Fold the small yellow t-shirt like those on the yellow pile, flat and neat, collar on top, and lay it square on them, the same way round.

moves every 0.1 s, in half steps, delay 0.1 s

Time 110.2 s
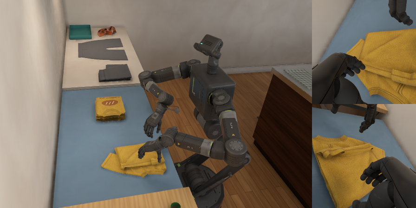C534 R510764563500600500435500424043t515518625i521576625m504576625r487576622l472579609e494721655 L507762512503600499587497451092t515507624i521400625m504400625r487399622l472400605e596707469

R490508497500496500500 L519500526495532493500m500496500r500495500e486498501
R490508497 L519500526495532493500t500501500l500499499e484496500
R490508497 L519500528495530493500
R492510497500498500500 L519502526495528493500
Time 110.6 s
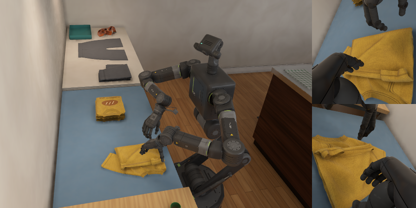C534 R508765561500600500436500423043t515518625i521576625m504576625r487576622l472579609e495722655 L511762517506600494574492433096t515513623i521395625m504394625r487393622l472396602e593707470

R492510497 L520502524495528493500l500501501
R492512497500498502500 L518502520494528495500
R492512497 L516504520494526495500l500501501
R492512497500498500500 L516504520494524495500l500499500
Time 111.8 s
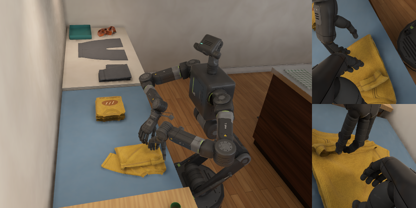C534 R503774559500600501438501422043t515518625i521576625m504576625r487576622l472579609e496726655 L519767525508598480535478409096t515512623i521395625m504394625r487393622l472397603e585711471

R494520499 L509532507496512500500
R496522498 L507536507496510500500
R496522500 L506536505496508500500
R498522500e502506500 L504530504
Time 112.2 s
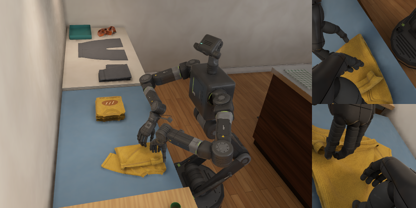C534 R501779558500600501438501422043t515518625i521576625m504576625r487576622l472579609e497728655 L520774526508597476528475407096t515512623i521395625m504394625r487393622l472397603e584713472

R500520502 L504526502
R500518502 L502520502
R502516502 L502516502
R502512502 L500512502
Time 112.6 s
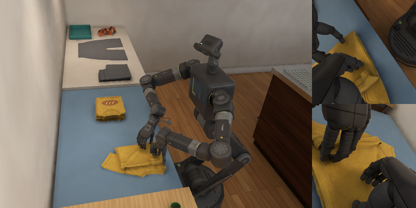C534 R501783558500600501438501422043t515518625i521576625m504576625r487576622l472579609e498730655 L521779526507597475527474407096t515512623i521395625m504394625r487393622l472397603e583715472

R502508502 L502508502
hold
hold
L500498502
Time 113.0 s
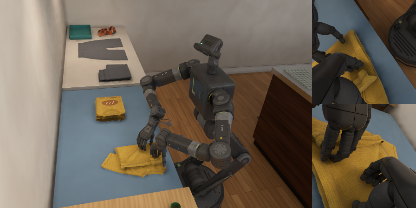C534 R501785558500600501438501422043t515518625i521576625m504576625r487576622l472579609e498730655 L521781526507597475527474407096t515512623i521395625m504394625r487393622l472397603e583715472

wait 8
Rt499501500
hold
hold
hold
R502502502
R502506502t500500499 L502500502
R500510502
R500510502 L502502500
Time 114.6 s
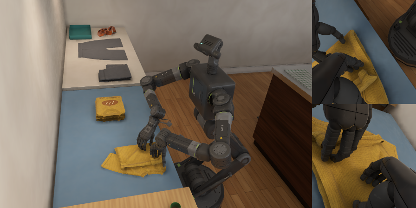C534 R501786558500600501438501422043t514518624i521576625m504576625r487576622l472579609e498731655 L521781527507597475527474407096t515512623i521395625m504394625r487393622l472397603e583716473

Rt501500500
hold
hold
Rt501501501
hold
